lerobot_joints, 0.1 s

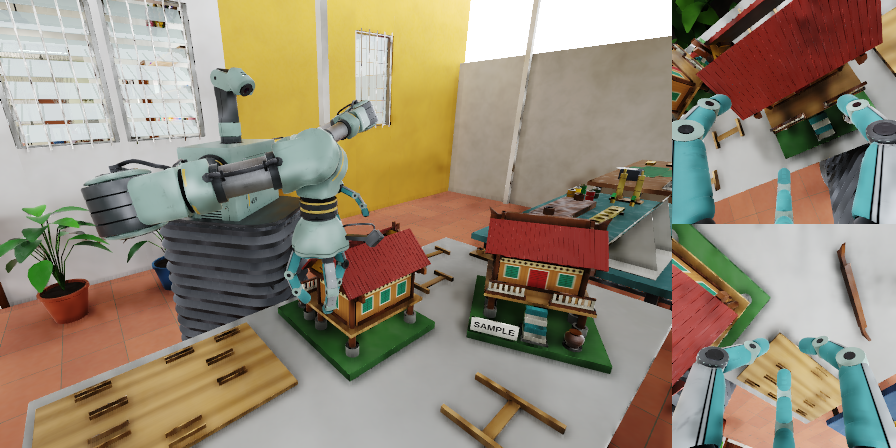R joints 109 69 -97 99 -124 123 -78, 447 -434 221, 0 1 -100, -42 -91 -1, 40, tips 0 -28 146, 24 14 147, -25 14 146. L joints 114 9 -98 130 -135 83 -21, 394 -93 236, 47 -35 -81, -60 -80 0, 129, tips 0 73 146, 63 -36 146, -63 -36 147. Torso joints 315. Base. Camera 612 -909 530, -26 91 -33, 96 27 -2
{"right_j1.pos": 109.3, "right_j2.pos": 68.7, "right_j3.pos": -97.2, "right_j4.pos": 99.0, "right_j5.pos": -124.1, "right_j6.pos": 123.4, "right_j7.pos": -77.7, "right_grip.pos": 28, "right_thumb_x.pos": 0.0, "right_thumb_y.pos": -28.0, "right_thumb_z.pos": 146.5, "right_index_x.pos": 24.3, "right_index_y.pos": 13.9, "right_index_z.pos": 146.8, "right_middle_x.pos": -24.6, "right_middle_y.pos": 14.3, "right_middle_z.pos": 146.4, "left_j1.pos": 114.2, "left_j2.pos": 8.8, "left_j3.pos": -97.6, "left_j4.pos": 130.1, "left_j5.pos": -135.2, "left_j6.pos": 82.9, "left_j7.pos": -21.3, "left_grip.pos": 91, "left_thumb_x.pos": 0.0, "left_thumb_y.pos": 72.8, "left_thumb_z.pos": 146.3, "left_index_x.pos": 62.8, "left_index_y.pos": -36.2, "left_index_z.pos": 146.5, "left_middle_x.pos": -62.8, "left_middle_y.pos": -36.1, "left_middle_z.pos": 147.1, "t1.pos": 315.0, "forward.pos": 0.0, "left.pos": 0.0, "turn_left.pos": 0.0}

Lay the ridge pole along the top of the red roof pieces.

{"right_j1.pos": 107.1, "right_j2.pos": 69.5, "right_j3.pos": -96.4, "right_j4.pos": 96.9, "right_j5.pos": -125.3, "right_j6.pos": 122.2, "right_j7.pos": -69.4, "right_grip.pos": 29, "right_thumb_x.pos": 0.0, "right_thumb_y.pos": -28.3, "right_thumb_z.pos": 147.2, "right_index_x.pos": 24.6, "right_index_y.pos": 14.1, "right_index_z.pos": 146.9, "right_middle_x.pos": -24.9, "right_middle_y.pos": 13.8, "right_middle_z.pos": 147.0, "left_j1.pos": 114.9, "left_j2.pos": 18.5, "left_j3.pos": -98.4, "left_j4.pos": 133.2, "left_j5.pos": -127.9, "left_j6.pos": 81.0, "left_j7.pos": -29.4, "left_grip.pos": 91, "left_thumb_x.pos": 0.0, "left_thumb_y.pos": 72.8, "left_thumb_z.pos": 146.2, "left_index_x.pos": 62.3, "left_index_y.pos": -36.6, "left_index_z.pos": 147.3, "left_middle_x.pos": -63.0, "left_middle_y.pos": -36.3, "left_middle_z.pos": 147.0, "t1.pos": 315.0, "forward.pos": -0.1, "left.pos": -0.1, "turn_left.pos": 0.0}
